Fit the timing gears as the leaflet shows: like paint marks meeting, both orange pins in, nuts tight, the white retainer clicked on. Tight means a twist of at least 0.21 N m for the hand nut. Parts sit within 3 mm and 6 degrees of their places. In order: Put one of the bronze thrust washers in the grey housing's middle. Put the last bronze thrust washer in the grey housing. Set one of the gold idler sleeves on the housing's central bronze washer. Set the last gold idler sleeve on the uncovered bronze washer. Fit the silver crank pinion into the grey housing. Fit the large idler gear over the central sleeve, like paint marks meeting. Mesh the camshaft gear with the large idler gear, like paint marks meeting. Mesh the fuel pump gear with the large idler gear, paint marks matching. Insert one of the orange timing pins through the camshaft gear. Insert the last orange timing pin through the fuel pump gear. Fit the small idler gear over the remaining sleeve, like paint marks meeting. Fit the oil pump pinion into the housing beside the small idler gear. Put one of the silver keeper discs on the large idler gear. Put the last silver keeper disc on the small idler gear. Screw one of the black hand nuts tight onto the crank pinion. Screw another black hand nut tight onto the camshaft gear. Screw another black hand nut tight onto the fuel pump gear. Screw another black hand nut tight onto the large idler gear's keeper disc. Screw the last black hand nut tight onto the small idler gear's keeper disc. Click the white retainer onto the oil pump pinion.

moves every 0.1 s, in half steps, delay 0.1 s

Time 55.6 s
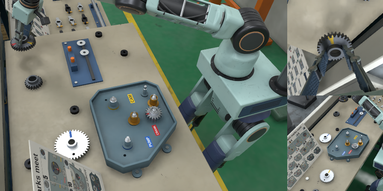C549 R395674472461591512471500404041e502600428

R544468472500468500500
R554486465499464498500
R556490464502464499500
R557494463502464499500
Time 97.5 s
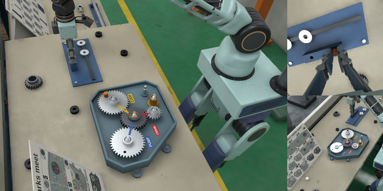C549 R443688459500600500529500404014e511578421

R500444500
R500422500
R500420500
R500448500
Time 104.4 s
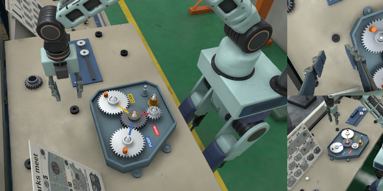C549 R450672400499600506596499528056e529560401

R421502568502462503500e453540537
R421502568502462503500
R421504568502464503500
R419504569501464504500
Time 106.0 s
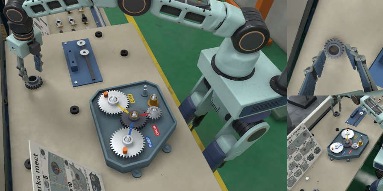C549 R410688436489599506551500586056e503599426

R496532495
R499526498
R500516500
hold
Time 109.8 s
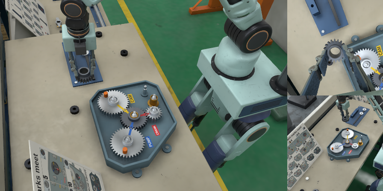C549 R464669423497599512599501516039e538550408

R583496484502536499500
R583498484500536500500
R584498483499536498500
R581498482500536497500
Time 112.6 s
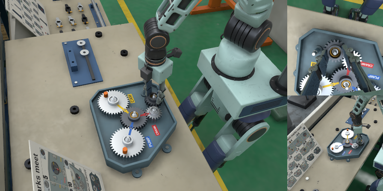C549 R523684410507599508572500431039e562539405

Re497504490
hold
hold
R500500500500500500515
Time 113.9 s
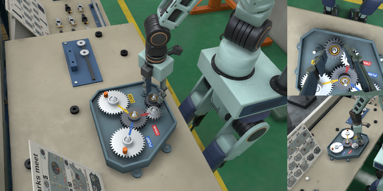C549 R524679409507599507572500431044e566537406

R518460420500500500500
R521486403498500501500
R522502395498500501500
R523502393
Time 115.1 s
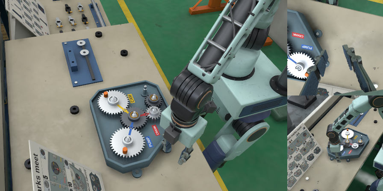C549 R537672344504600505572501431044e576541389

R521504397497500502500
R520504396497500502500
R521502397
R521502397496500501500
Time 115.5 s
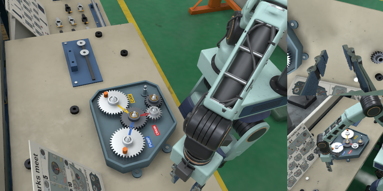C549 R541673321503600504572501431044e578547377

R523504396
R523504396497500502500e514544445
R523506396497500502500e514548445
R521512400497500502500e508554447
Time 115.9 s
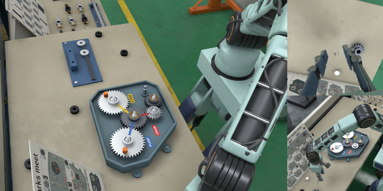C549 R546673298501600503572501431044e579557364

R518536413496500501500e504562448
R515558432496500501500e500562453
R508562460
R503552483496500501500
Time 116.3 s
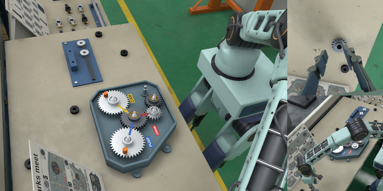C549 R550682281501600502572501431044e580571352

R499528498
R498508501
R498500501498500501500
R500500500
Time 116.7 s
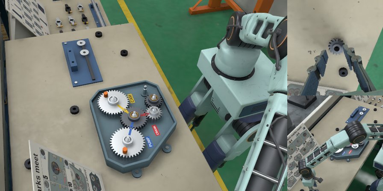C549 R550688280500600500572500431044e580574350

R502502499
R503512498
R506524495
R506530495
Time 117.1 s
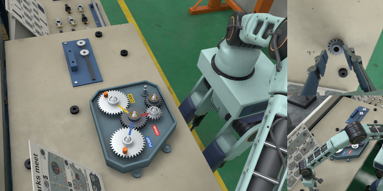C549 R550689280500600500572500431044e580575349

R503528498
R500518500
hold
hold
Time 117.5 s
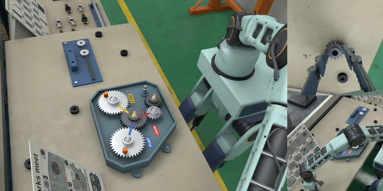C549 R551694279500600500572500431044e580578348

R500500500500500500470
hold
hold
hold
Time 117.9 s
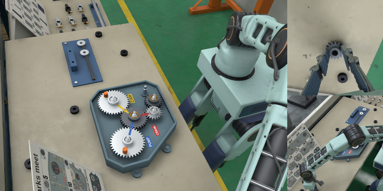C549 R551694279500600500572500431029e580578348

hold
hold
hold
hold
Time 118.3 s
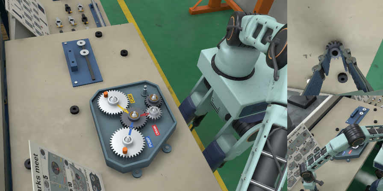C549 R551694279500600500572500431027e580578348

R500472500
R500444500
R500420500
R500416500
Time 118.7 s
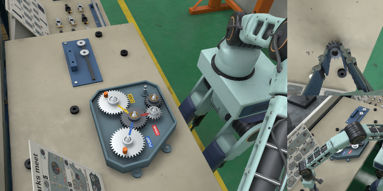C549 R551686279500600500572500431027e580575349

R500444500
R500480500
hold
hold
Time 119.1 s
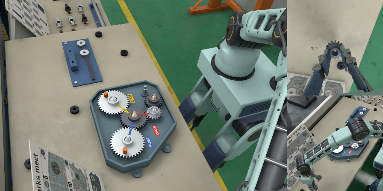C549 R551677279500600500572500431027e581570353

R498476507500502500500
R494456519500504500500
R487456549500510500500
R479472583500516500500
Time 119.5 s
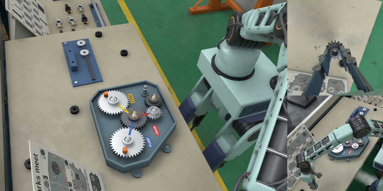C549 R550671282500600500571500429027e581567355

R475484601500518500500
R474492603502518499500e505450554
R474498603503518500500
R474500603503518500500
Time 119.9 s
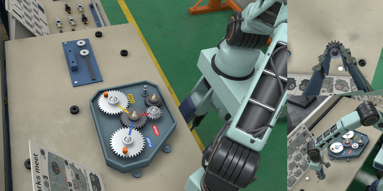C549 R544669304500600499560499420027e582554367

R473498605502518499500
R473498605502518499500
R474498603503518500500
R474498603503518500500
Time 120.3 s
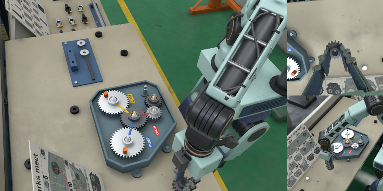C549 R539669327500600499549499413027e581545380

R474498603502518499500
R473498605502520499500
R473496605500518500500
R474498603501518502500
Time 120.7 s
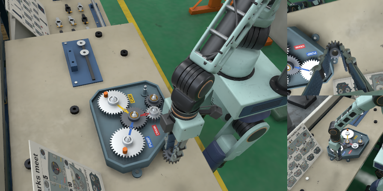C549 R533669350500600499536499407027e579539392

R473498605503518500500
R474498603502518499500
R473498605502518499500
R473498605503518500500
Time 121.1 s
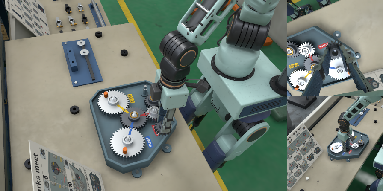C549 R528669373500600499522499403027e578535405

R473498605503518500500
R473500602501518502500
R473500605501518502500
R473498605502518499500
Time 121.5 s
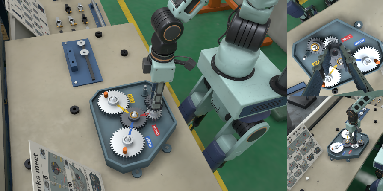C549 R522669396500600499509499400027e578533414

R473498602502518499500e489500505
R474502596503518500500
R480512571503512500500
R486520545503508500500
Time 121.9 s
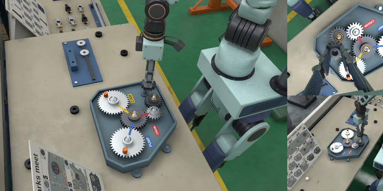C549 R517669418500600498495498400027e576533417

R491514519
R496504505
hold
hold
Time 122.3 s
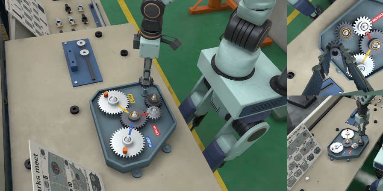C549 R516672422500600499493499400027e571534414

R499510498
R499522498
R499526498
R500524500
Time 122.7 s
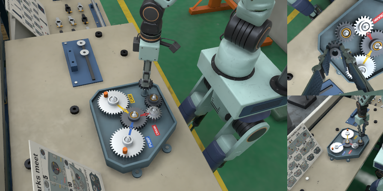C549 R516675421500600500493500400027e569535412

R501524502
R500522500
R500522500
R500522500
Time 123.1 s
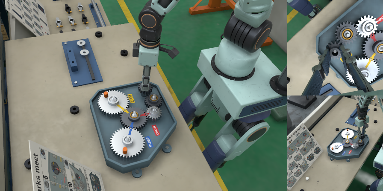C549 R516681421500600500493500400027e563538408

R502522499
R500520500
R503512500
hold
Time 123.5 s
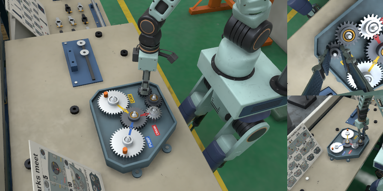C549 R516686421500600500493500400027e558540407

hold
R500502500500500500515
R500502500500500500510
R500500500
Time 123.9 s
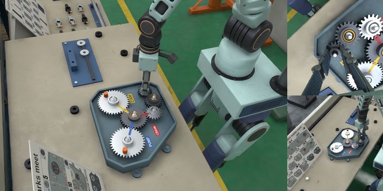C549 R516686421500600500493500400031e557540407

hold
hold
hold
R500478500
R497454502500502500515
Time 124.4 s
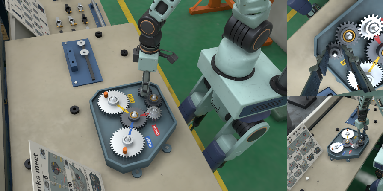C549 R516685421500600500493500400037e557540407

R482436516500506500500
R466434535500510500500
R449458555502514499500e491502502
R434486569502518499500e446520480
